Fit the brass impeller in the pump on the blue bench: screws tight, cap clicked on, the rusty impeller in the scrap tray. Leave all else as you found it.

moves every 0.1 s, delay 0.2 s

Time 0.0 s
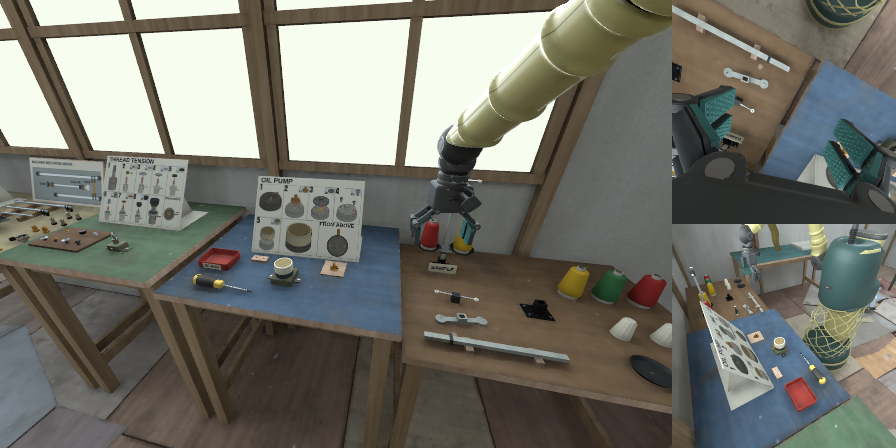C527 R564577387500600500400500504112e565460282

hold
B501500504
B504500516
B507500531
R497501502 B510500545
B512501557
B514501565
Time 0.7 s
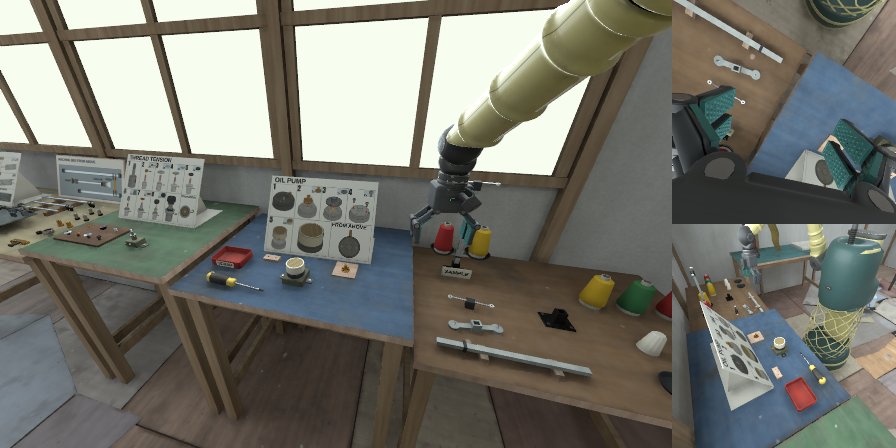C527 R564577387500600501400500504112e565460282

R498500500 B515501569
B516501570
B516501568
B514501562
B511501552
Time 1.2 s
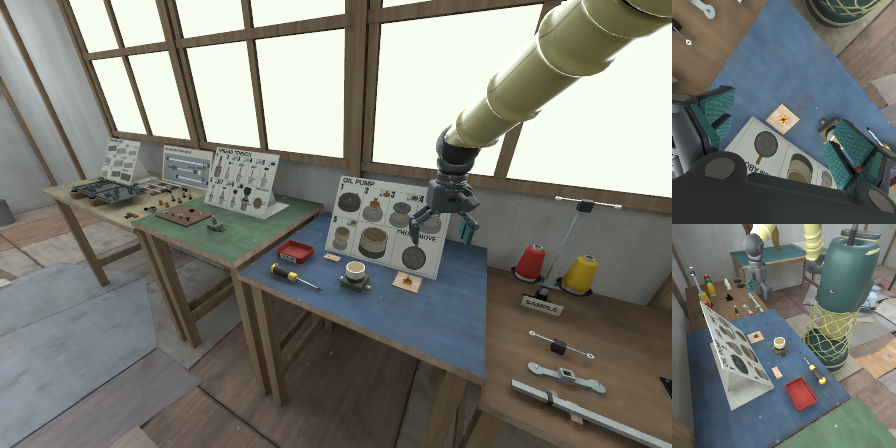C527 R564577387500600500400500504112e565460282

R501499499 B509501539
B506500525
R502499499
R502499498
hold
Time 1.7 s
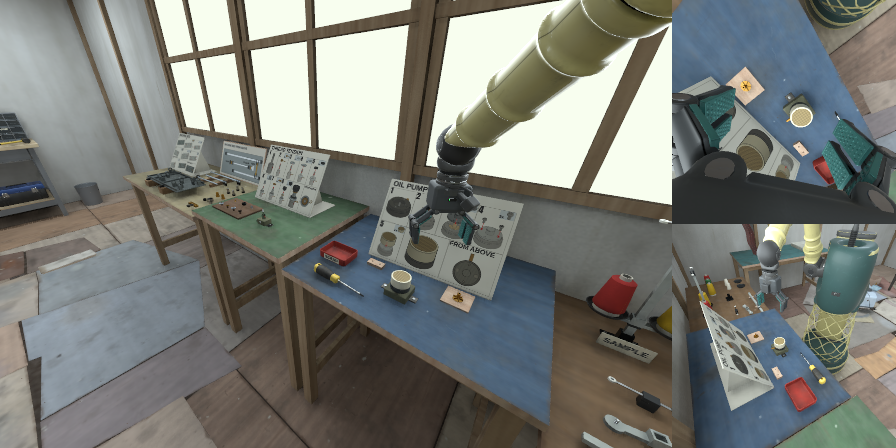C527 R564577387501600500400501504112e565460281

hold
hold
hold
R500500500
R498504502500503500500
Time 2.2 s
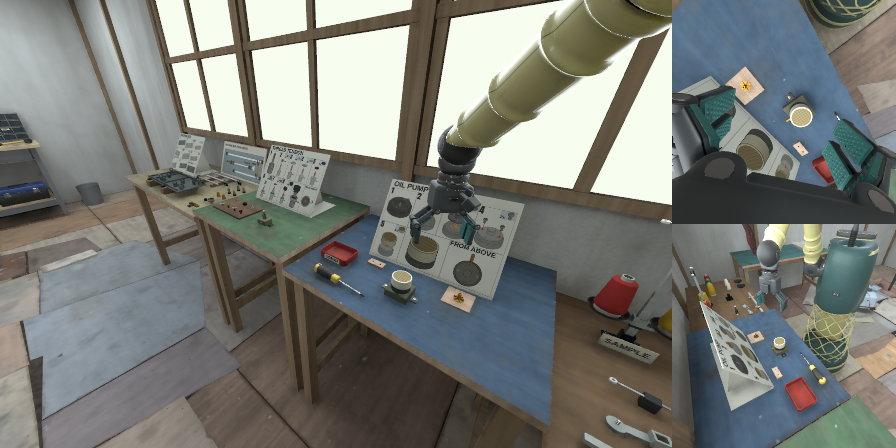C527 R564577387500600500400500504112e565460282

R495510505500507500473
R491519510500512500500
R488526514500517500500
R484534518500522500500
R482538520500525500500
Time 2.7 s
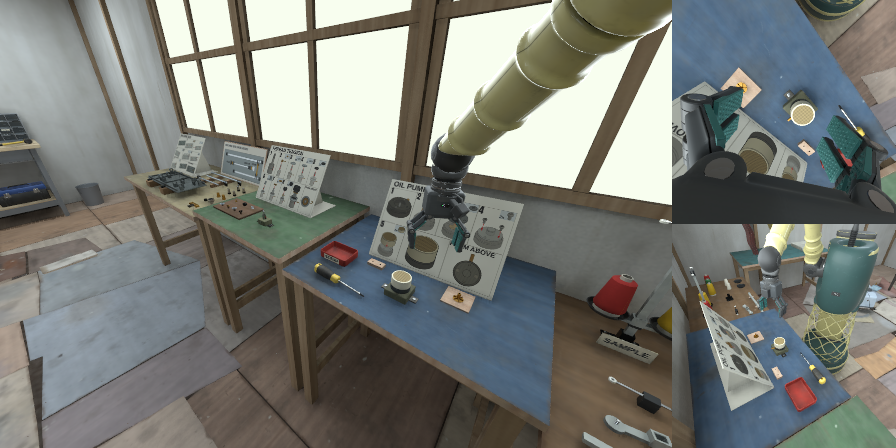C527 R562583390500600500402500518090e561462286

R484536519500523500500
R487530515500520500500
R491521511501514500500
R494513506501509500500
R497506503
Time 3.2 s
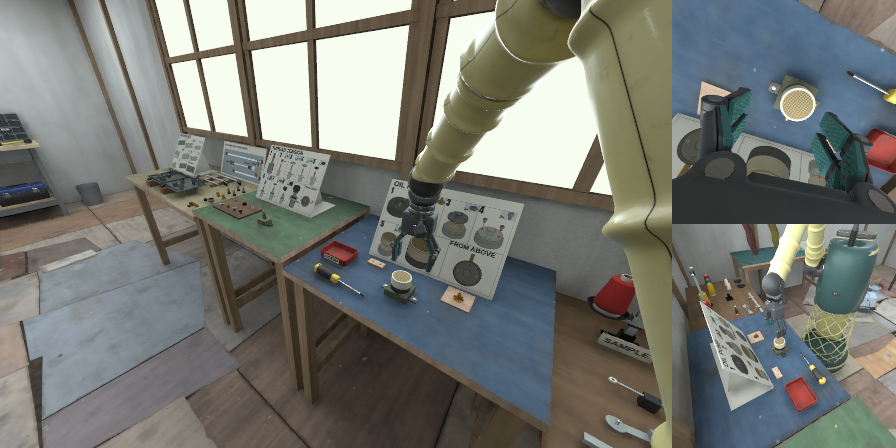C527 R553602400500600499418500557085e544473304

R499501501
hold
hold
hold
hold
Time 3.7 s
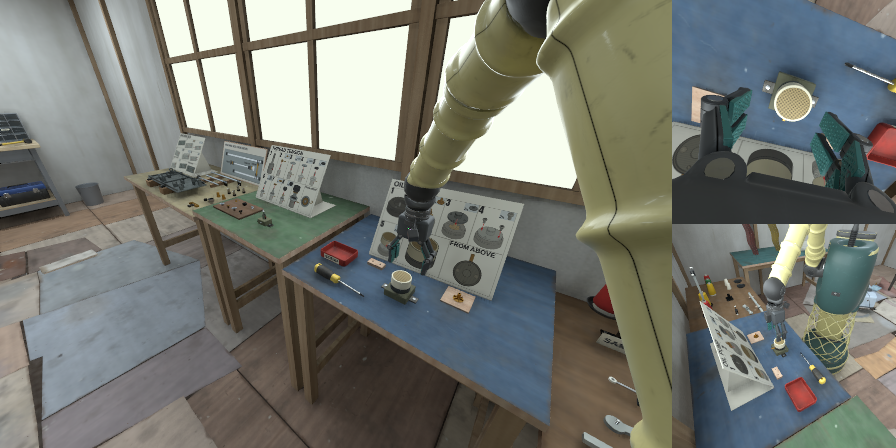C527 R552604401500600500420500560085e543474305

R497504500500501500500
R495510500
R493519500500501500500
R492525500500501500500
R494526499500501500500
R496522499
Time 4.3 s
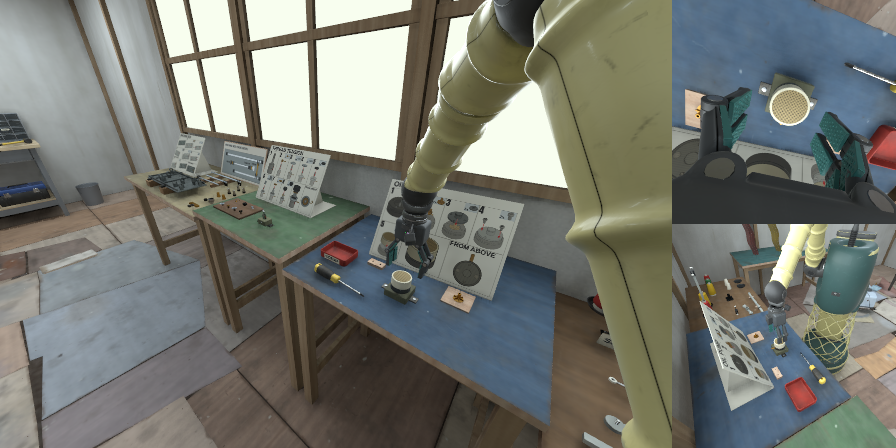C527 R550610401500600500421500561085e541477309

R498515500
R500508500
hold
hold
R499499500500500500460
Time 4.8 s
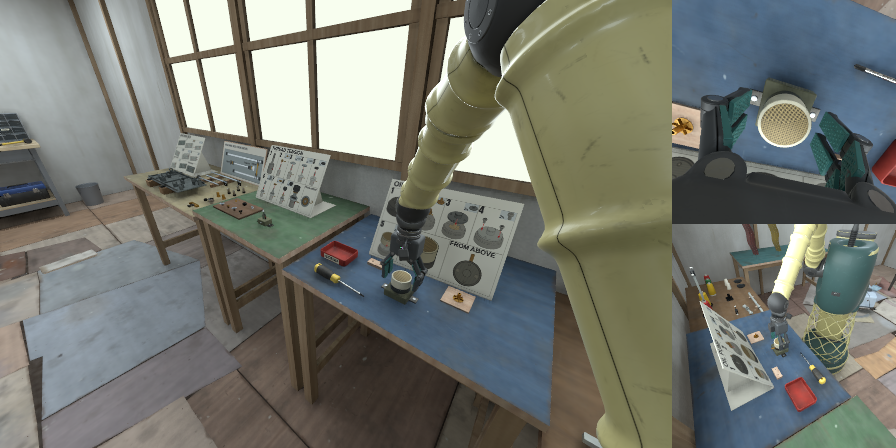C527 R549619400500600500421500562085e541480312

R499500500500500500460
R500500500500500500460
R500500500500500500460
R501500500500500500490
R501500500500500500490
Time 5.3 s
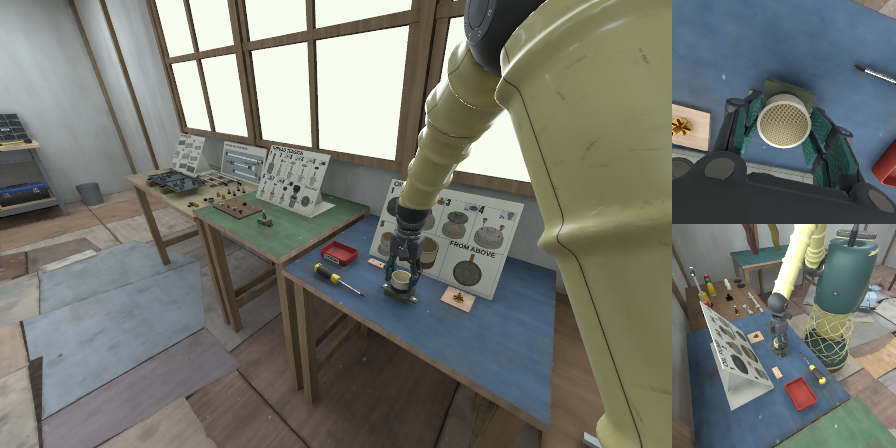C527 R549619401500600500421500562058e541480312

R501500500500500500490
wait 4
R501499500
R501497500
R500491499
R500485497
R497484490
R494487482
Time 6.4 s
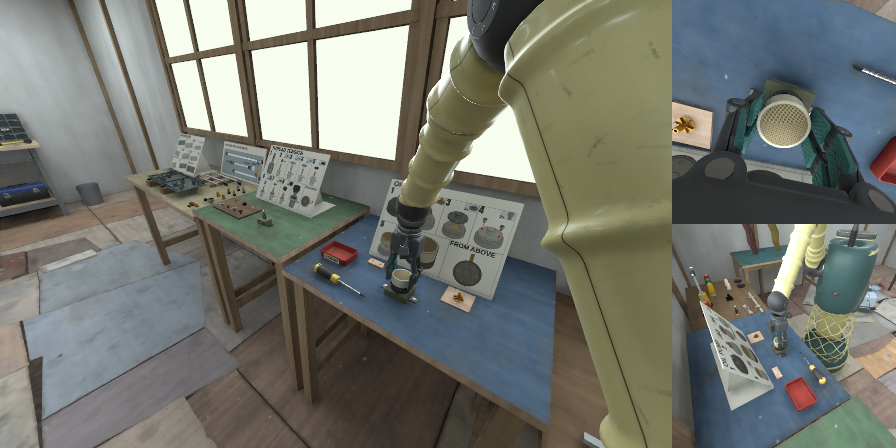C527 R549615400500600500421500562057e541478310

R491494471
R490502463
R490511462
R490519465
R492525474
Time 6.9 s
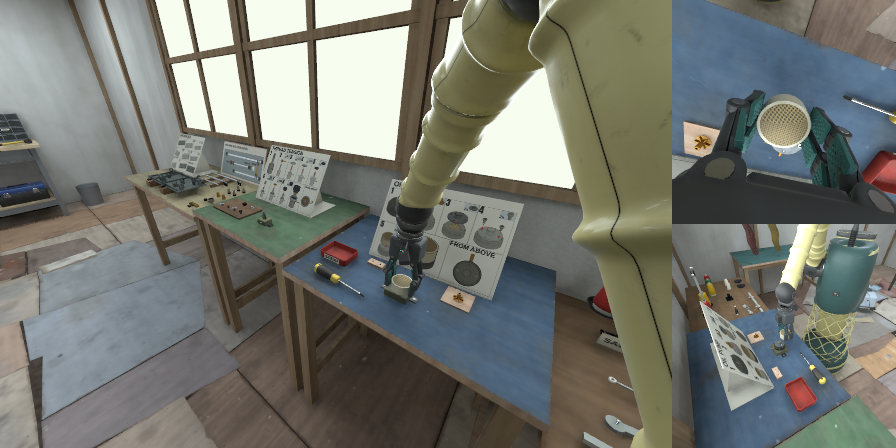C527 R545613386500600501421500562057e538472302

R495527482
R497524491
R499519497
R500511499
R500506499500500500521
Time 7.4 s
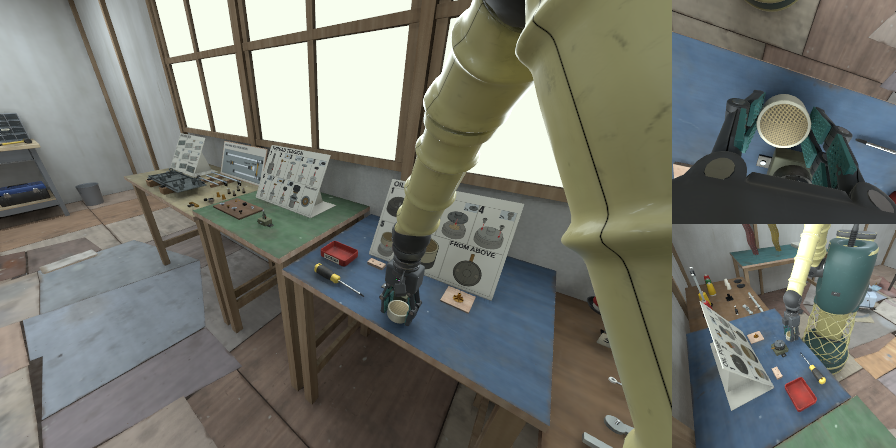C527 R542627376500600500421500562057e537474303

R500502500
hold
hold
hold
hold
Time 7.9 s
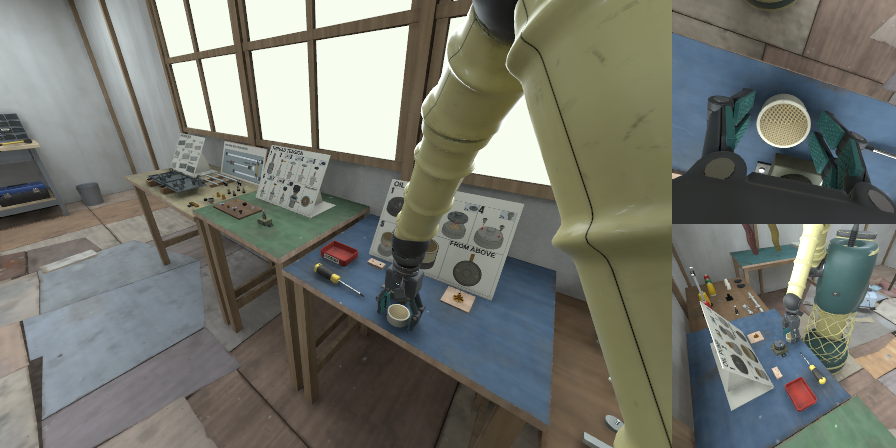C527 R542629376500600500421500562079e537474305

R500496500
R499492500
R496487502500503500500
R494485504500505500500
R495489504500504500500e505496495
Re522497500
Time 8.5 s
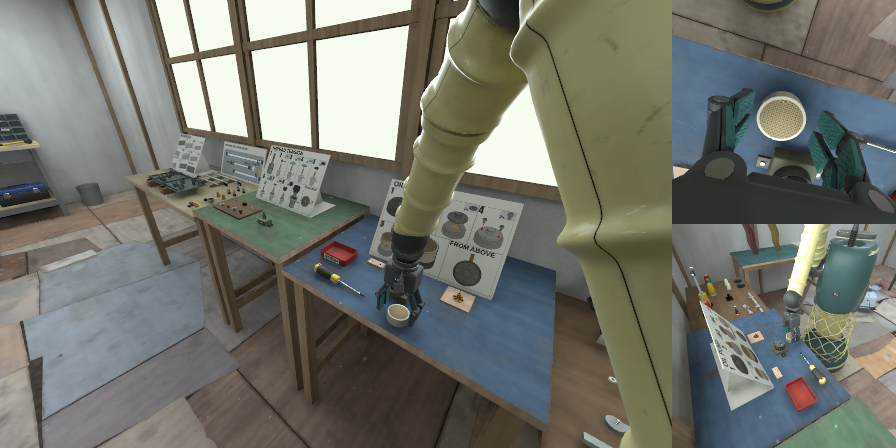C527 R541625376500600500423500564079e536473303

Re531498503
Re532498504
Re531499504
Re531501503
Re532502503
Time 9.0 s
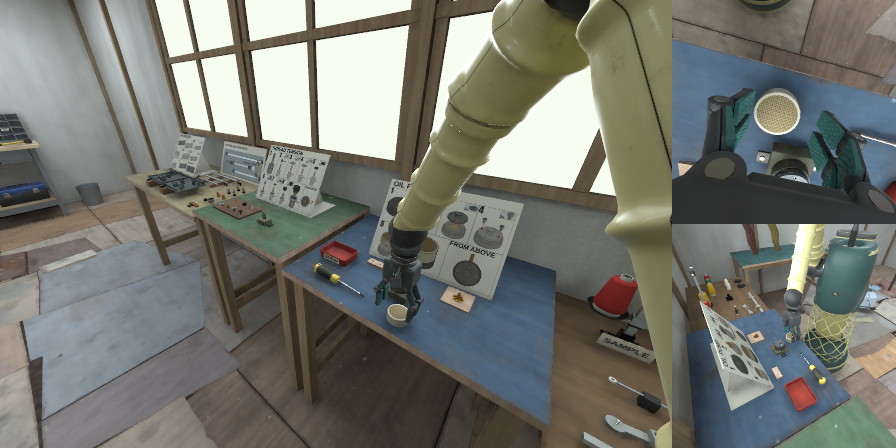C527 R540623377500600500425500566079e546472302

Re532503504
Re531504504
Re532505504
Re532507504
Re532508504
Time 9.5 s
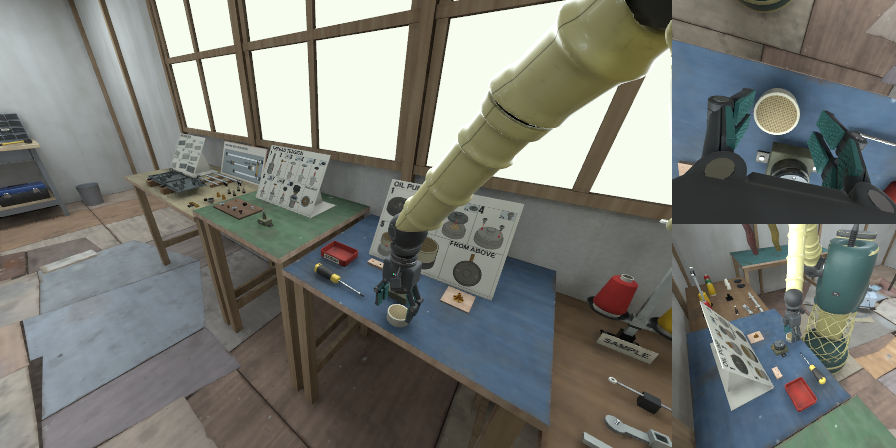C527 R540623377500600500425500566079e566473304

Re533509505
Re534511505
R500501499e534513505
Re535514505
R498498502500502500482e529514506
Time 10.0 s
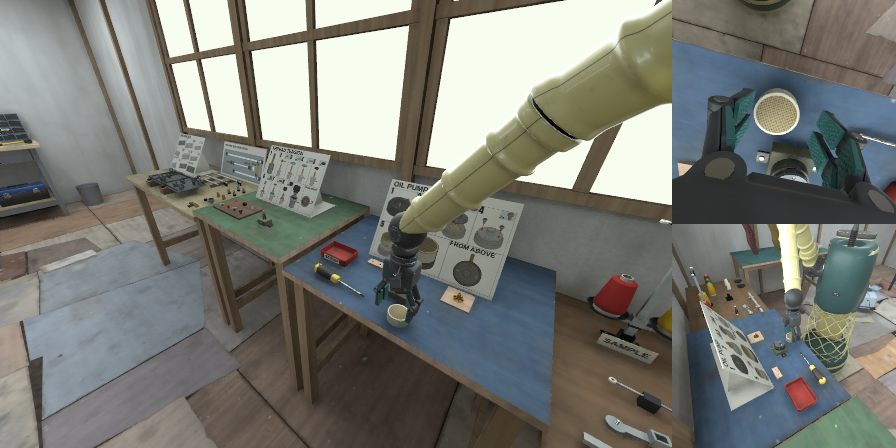C527 R540623377500600500425500566079e584478306

R488492511500510500500e504506506
R477487520500519500500e477498507
R466487527500528499500e458497511
R460490532500534499500
R459493535500535500500
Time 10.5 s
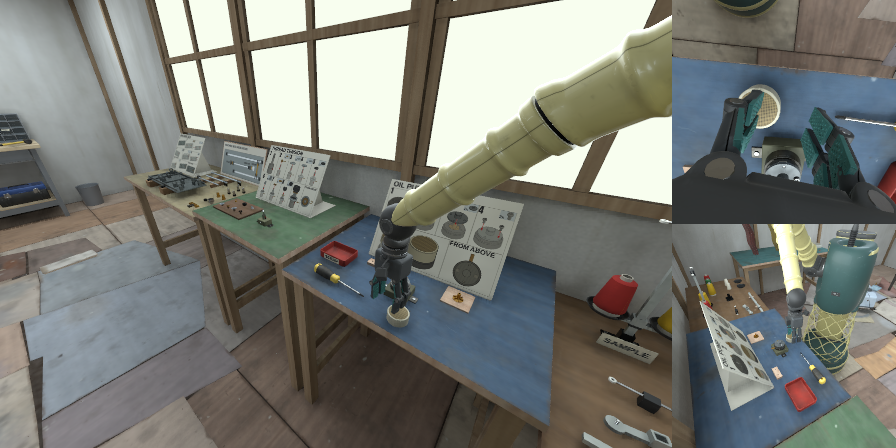C527 R534619383500600500440500580061e587481309

R459493536500536500500
R458493536501536500500e446508514
R458493535501536500500e448511513
R459494535501536500500e452514512
R461494534501535500500e457517512
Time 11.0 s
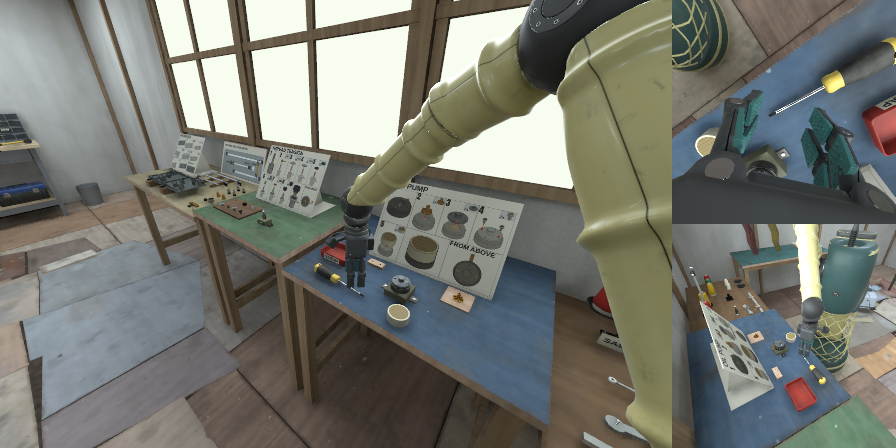C527 R509615404501600499511501599061e551484319

R465494530501531500500e462517510
R472495525501525500500e467515508
R480497517501517500500
R488498511501511501500
R495499505
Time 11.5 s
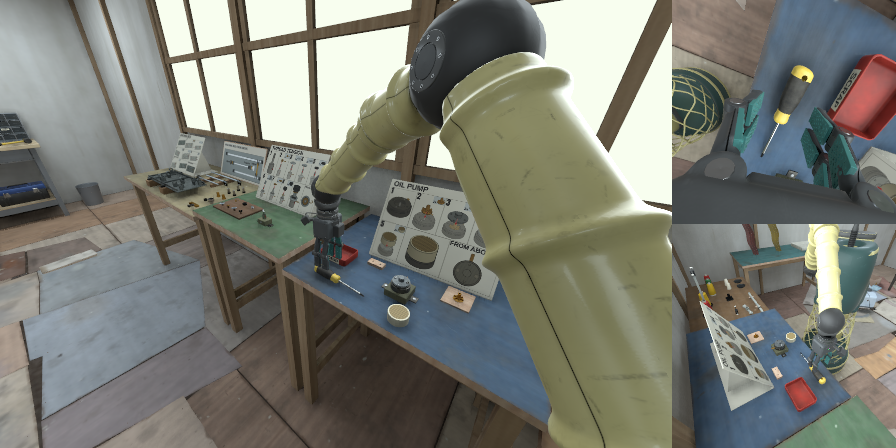C527 R492612418501600499557500582061e533491323

hold
hold
R500500500500500500500
R501503500
R501508501500501500500
R501515502
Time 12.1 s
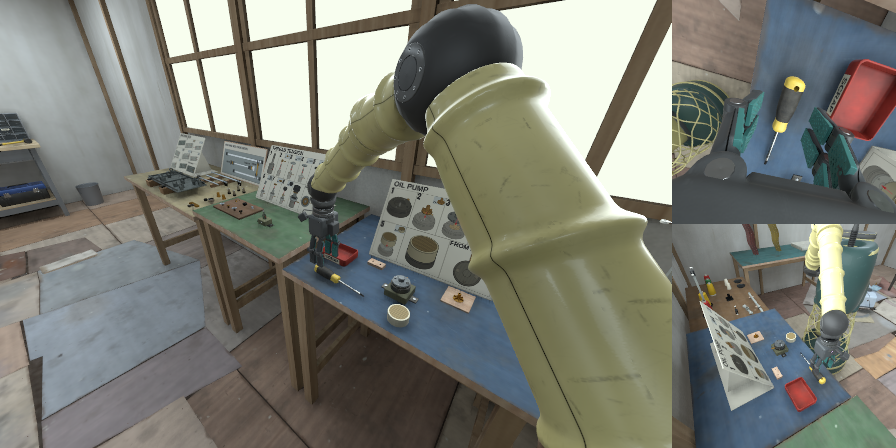C527 R490612420500600500563500578061e530493324

R501521502500501500500
R501525502
R501525501500501499500
R501521500
R500516500501501500500e501507506
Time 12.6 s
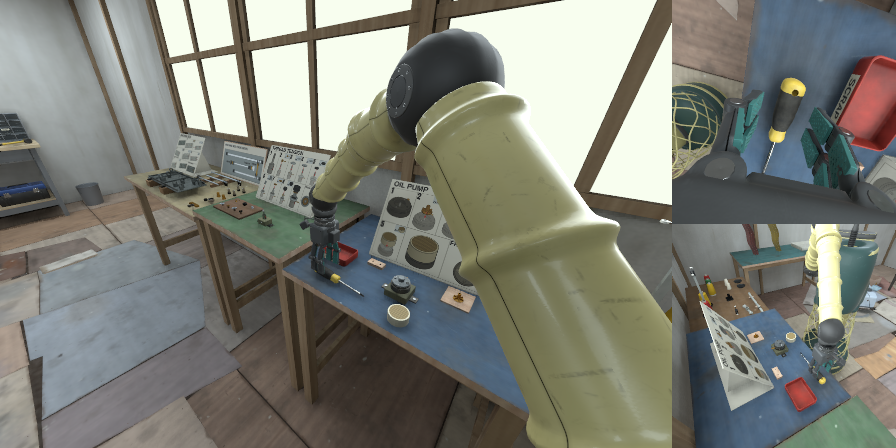C527 R490621421500600499564501577060e528498328

R501510500
R501505500
hold
hold
R500500500500500500467
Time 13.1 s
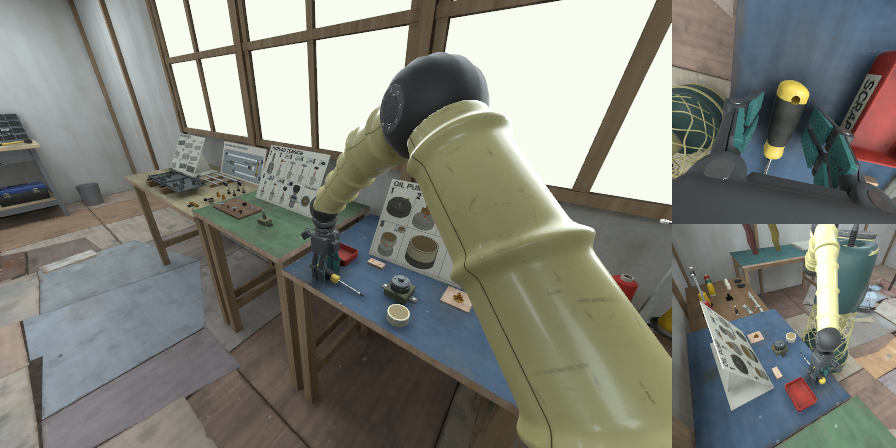C527 R491629421500600500565500576061e528501330

hold
hold
hold
R500499499
hold
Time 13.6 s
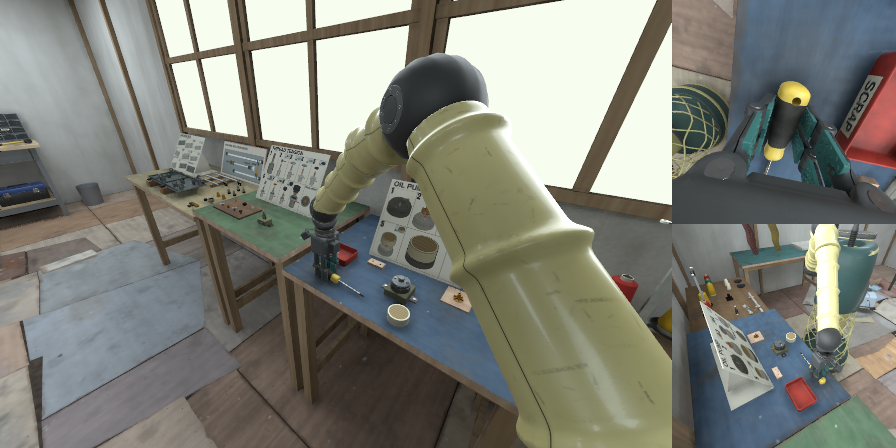C527 R491629421500600500565500576032e528501330

R500499500
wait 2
R500496500
R501490500501500501500
R505482501503499504500
R511475502506499507500
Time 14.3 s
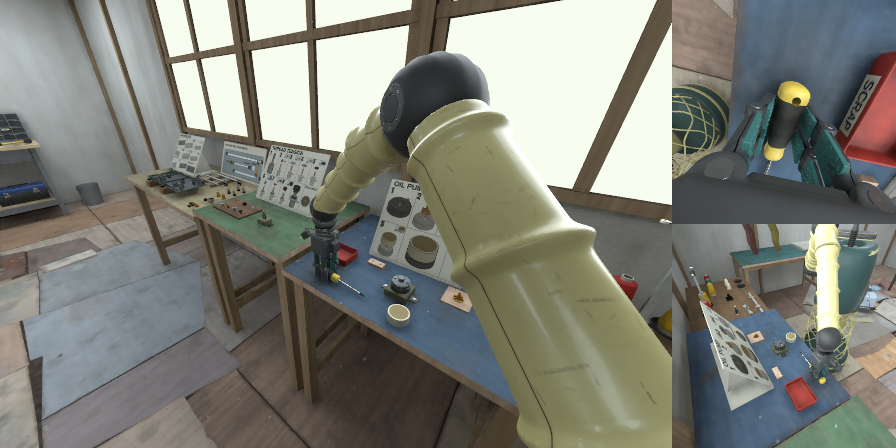C527 R491628421500600500565500576032e528501330

R518472504510499512500
R524471505513498516500
R528476504514498518500
R529482502513499517500e581491491
R526488499510499514500
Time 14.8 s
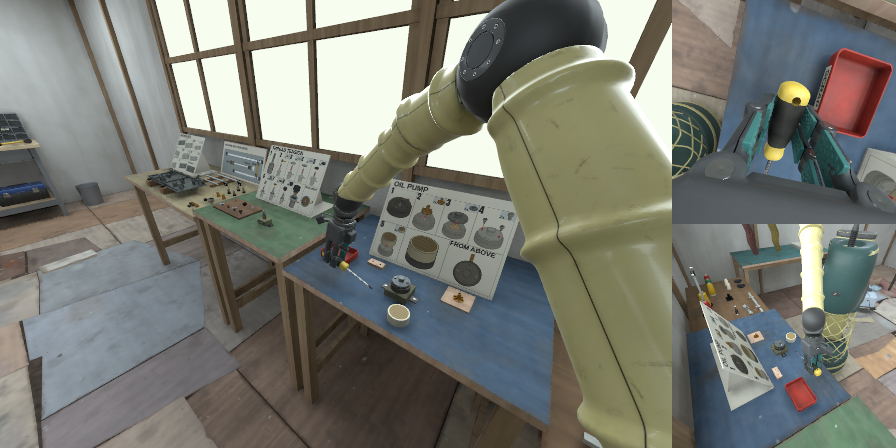C527 R500614423480596517563499578032e546490324

R523492497508499510500
R518493494504499505500
R513491492500500501500
R511486492497500497500
R511481491494500493500
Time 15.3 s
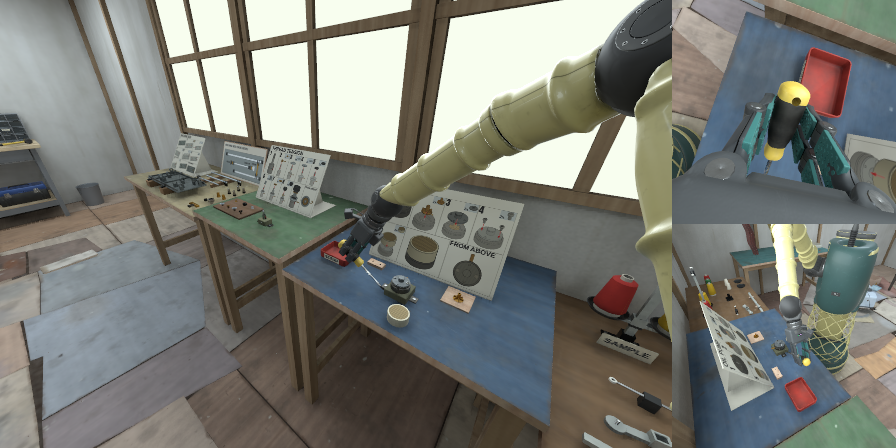C527 R512608421462587530562500578033e580487318

R514478488492500490500
R516476486492500489500
R520478484491500488500e481483483
R522480483491500488500e484486484
R524484482491500488500e482487485
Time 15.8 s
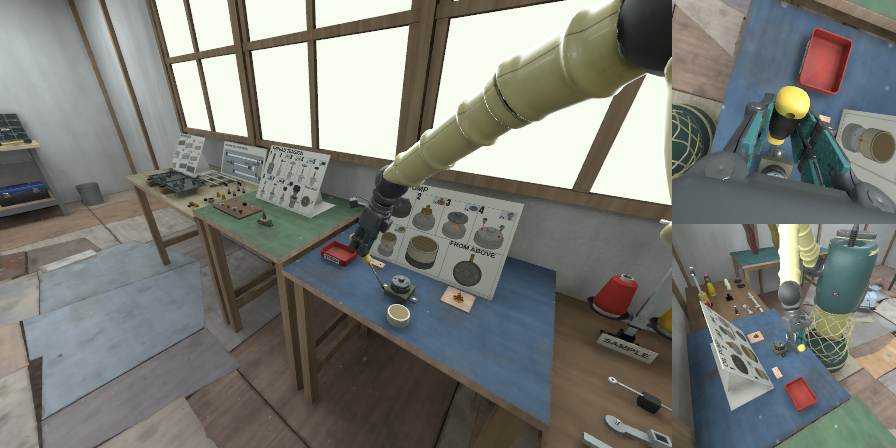C527 R521597415476595519562500578032e572477309

R524487480491500488500e481488487
R524490480491500489500e482490489
R524493481491500490500
R519495486493500491500
R511498491495500494490
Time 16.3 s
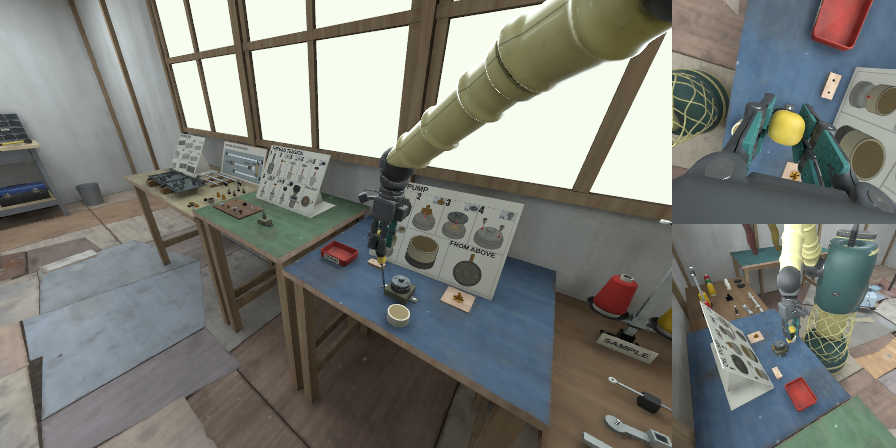C527 R533591405493600505562500578032e566472303

R505499496
hold
hold
hold
hold
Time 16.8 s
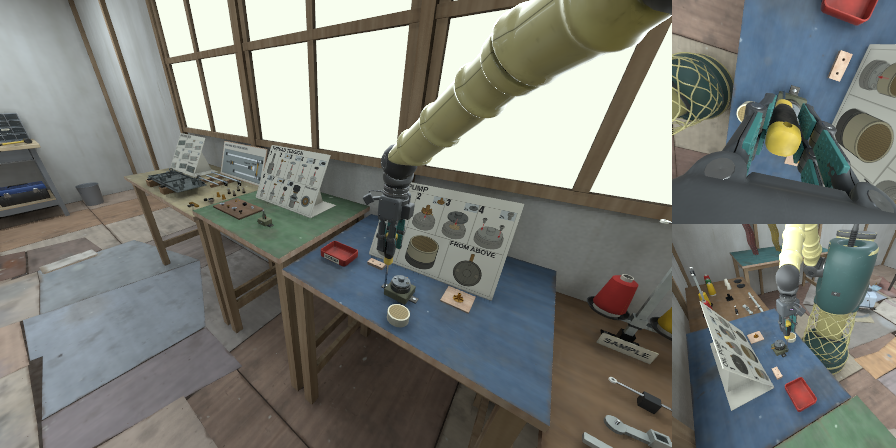C527 R537590402500600500562500578031e562471302

hold
R500496499
R499491499
R498485495500501499500
R498481491
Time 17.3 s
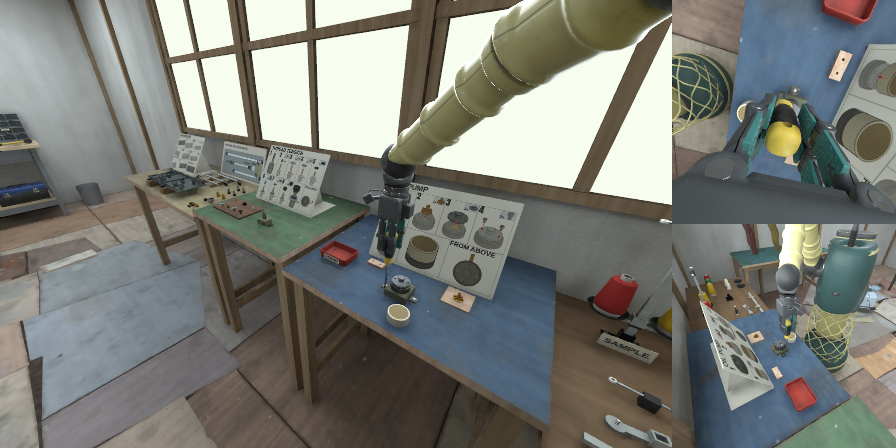C527 R537588402500600500562500578031e562470301

R498480484500502500500e502488481
R498481477500503500500e503487476
R500484474499503500500
R500485475499503500500
R499489482
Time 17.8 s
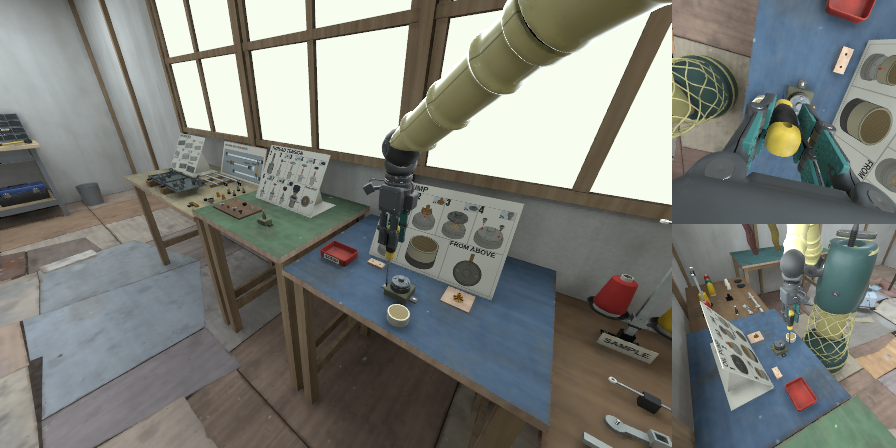C527 R536579394500600500565499576031e561465292

R499494489500501500500
R500498495
hold
R500499500
hold
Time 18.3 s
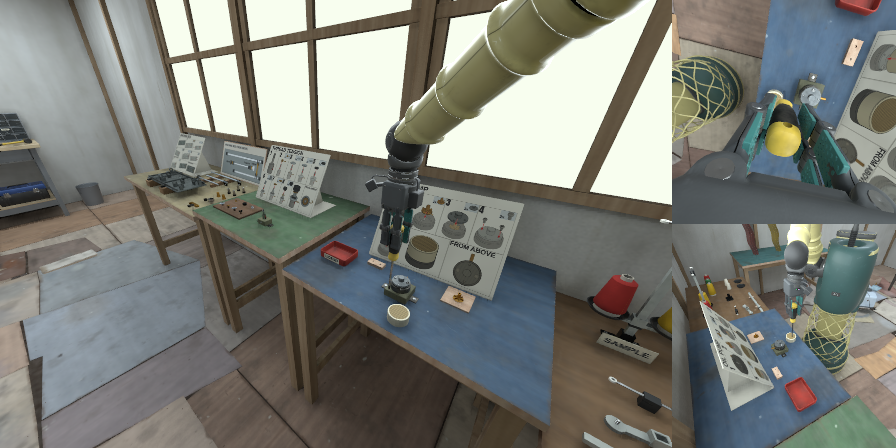C527 R537575387500600500567500574031e561461284

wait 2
R502500503
R504499508
R507500515
R510500521e507508516
R512500525e509509519
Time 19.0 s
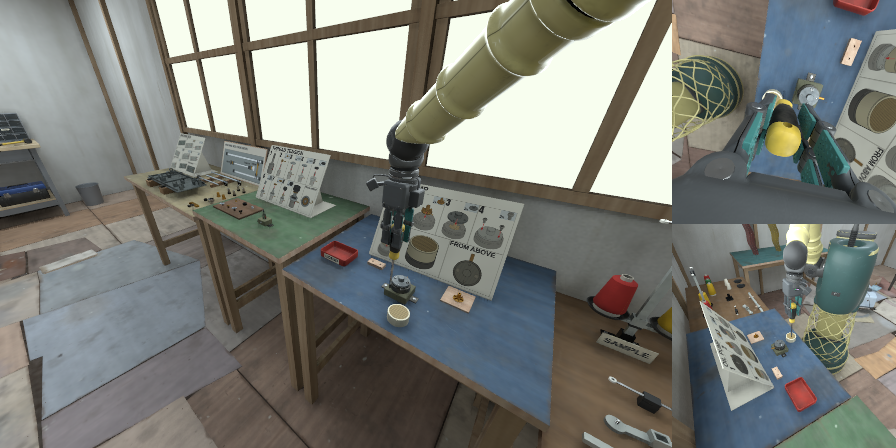C527 R537575389500600500567500574031e561461285

R513500525
R511502522
R509504517
R505506510
R502508504501501500500
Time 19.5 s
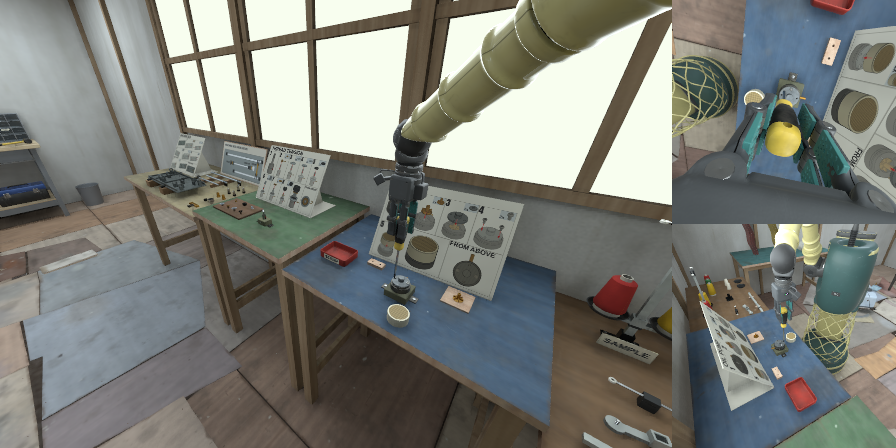C527 R544576402500600500567500574031e565467296

R500508501
R499506500500500500500
R500505500
R500505500
R500506500
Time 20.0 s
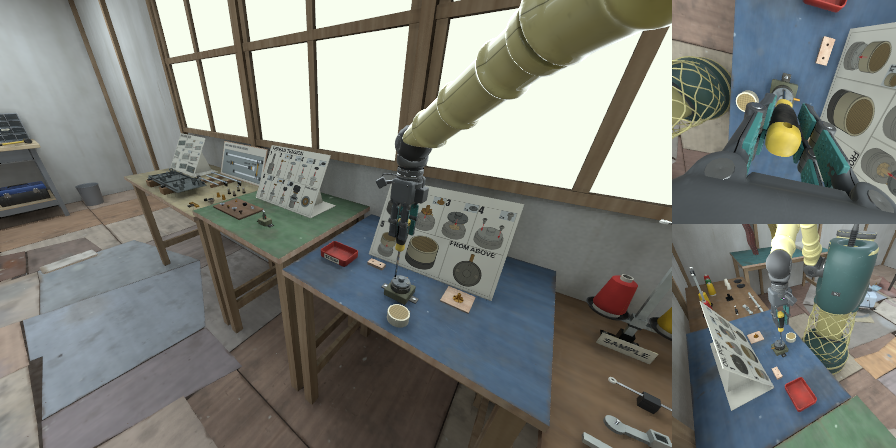C527 R545579404500600500567500574031e565469298

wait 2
R499505500500475500500e523506504
R499504500500450500500e544511506
R500504500500441501500e551515509
R500504501499441502500e550517510
R499504500500441501500e548520511
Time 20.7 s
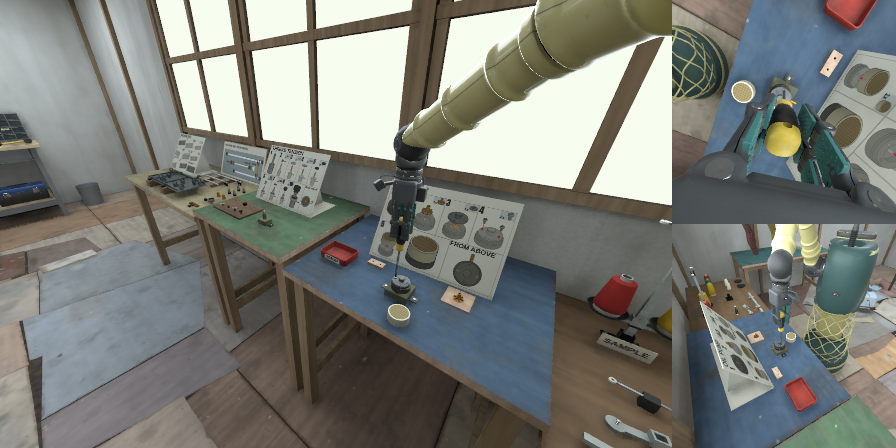C527 R545579404501600500526499597031e578472300

R499504499500440501500e546522511
R499504499500440501500e543524511
R500504499499441502500e540526511
R500504499499441501500e537527511
R500505499500440501500e535527511
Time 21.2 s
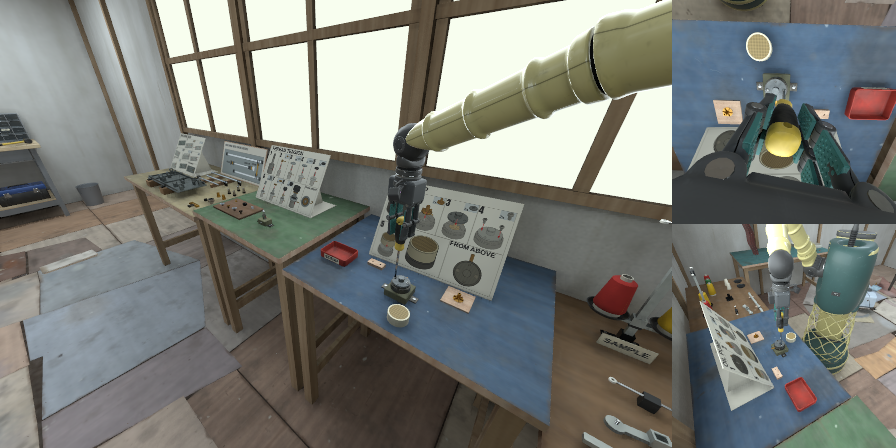C527 R544579404501600501432500574031e597480304

R500505499499441501500e532527511
R501505500499445502500e528526510
R501505500499465502500e518518507
R500505500499487501500e508509504
hold
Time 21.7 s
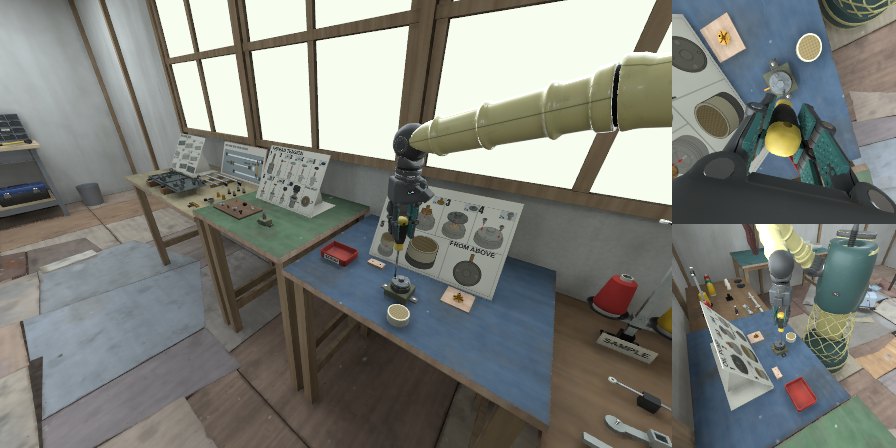C527 R545579404500600501405501468031e614494309

hold
R501505500499476501500
R501505500499452501500e519523509
R501505501499445501500e521527510
R501505501499445501500e518525510
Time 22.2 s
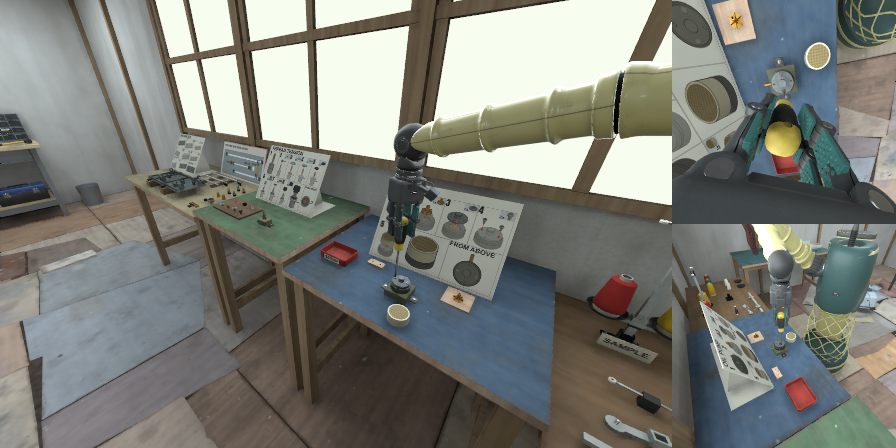C527 R545579404501600501419501442031e618498311

R500505500499446501500e516523509
R500505500500446501500e514522508
R500505500499446500500e512522508
R500505500499446500500e511522509
R500505500499446500500e510521508
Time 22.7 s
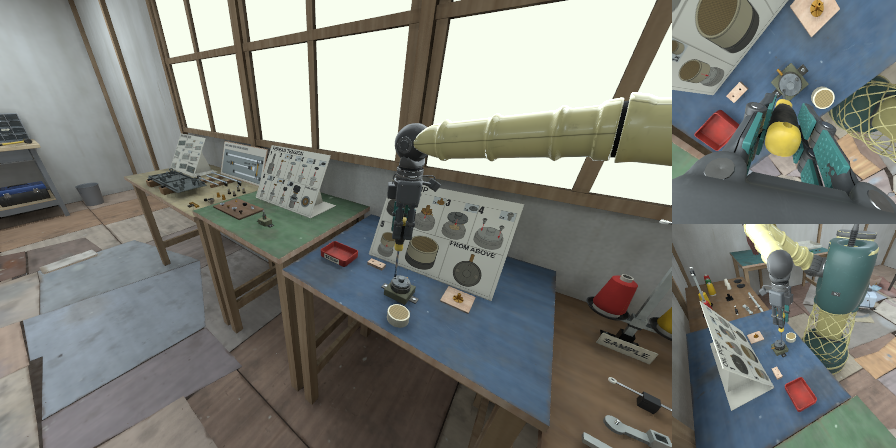C527 R545579404500600501507501400031e626510315

R500505500500446500500e509520507
R500505500500446500500e508519507
R500505500499445500500e508518506
R500505500499448500500e507517506
R500505500500466500500
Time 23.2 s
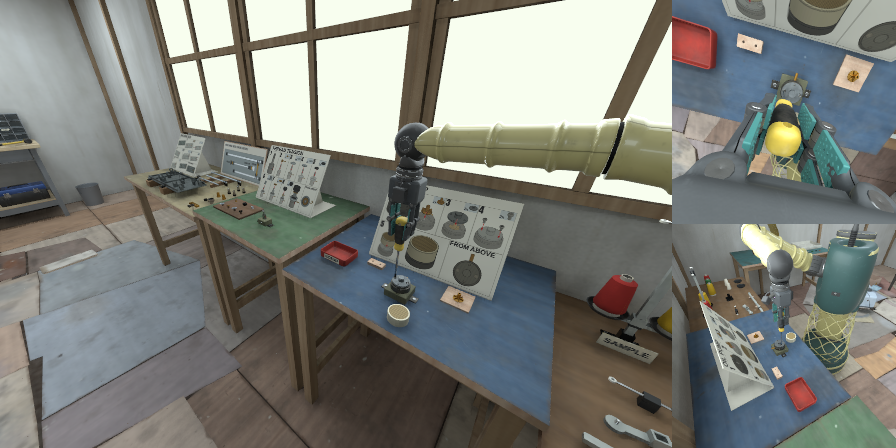C527 R545579404500600501583500445031e629517318

R501505500500487500500
hold
hold
R500500500
R500496500500503500500
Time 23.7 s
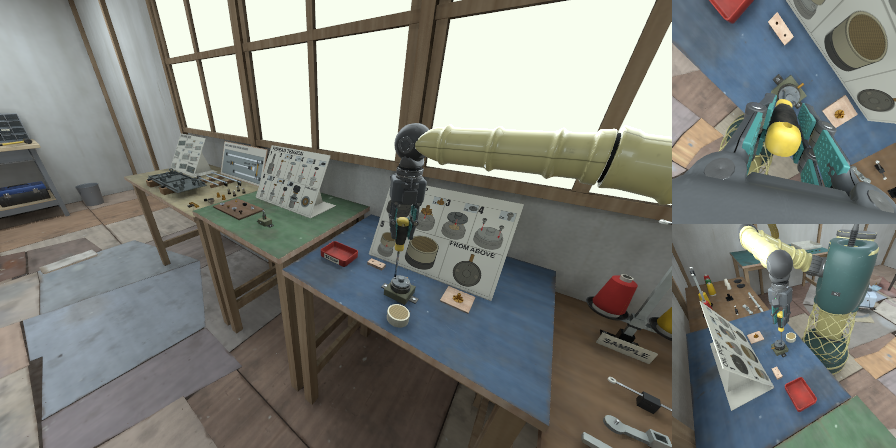C527 R545579404500600500600500492031e631522319

R499494500500522500500
R499494500500543500500e494486496
R499497500500552499500e493485495
R499500500500553499500
R499500500500553500500e492483494
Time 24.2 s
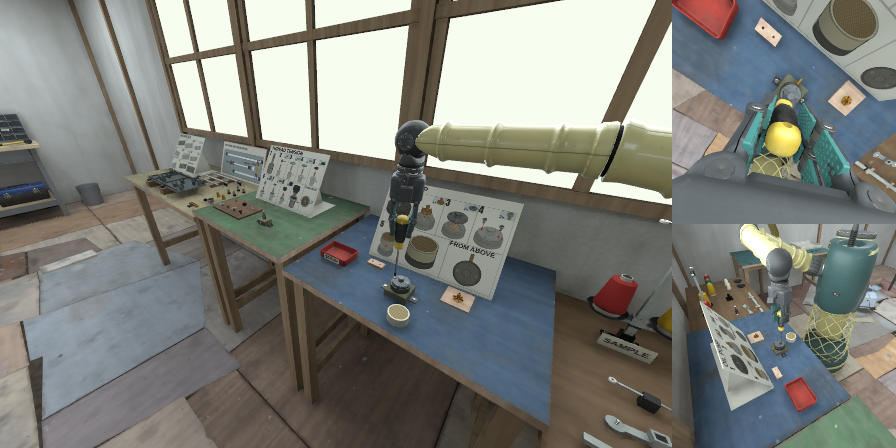C527 R545577404499600500592501460031e630518318

R499498500500553500500
R500499500500553500500e491483493
R500500500500554500500
R500500500500554500500e489482493
R500498500500553500500
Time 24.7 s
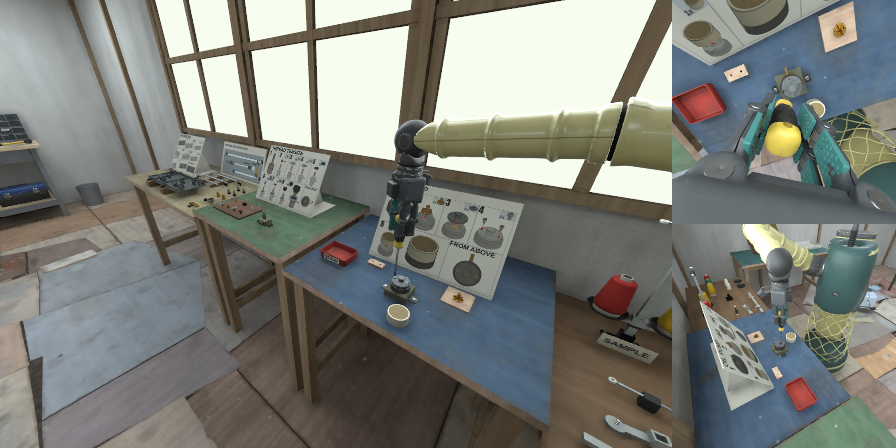C527 R545577404500600500505500400031e624506314

R500499499499553499500e486480493
R500499499500555499500
R500500500500556499500e482479492
R500499500500556500500
R500499500500556500500e479478491
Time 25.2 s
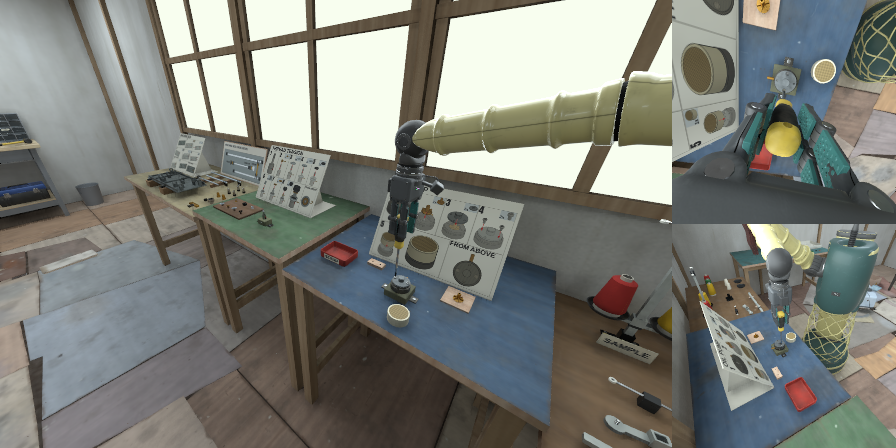C527 R545578404500600500423500436031e617497310

R500499499500557500500
R500499499500558500500e473476490
R500499499500558499500
R500499499500558499500e466477490
R500499499500559500500
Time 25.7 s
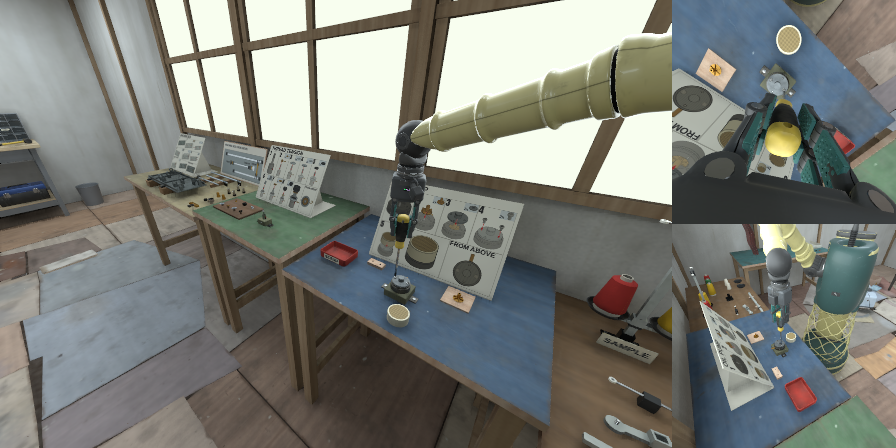C527 R545577404499600500412499548031e601482304

R500500499500558500500e462480491
R500499499500549500500
R499500500500537499500
R500501500500523499500e483494498
R500503500500512500500
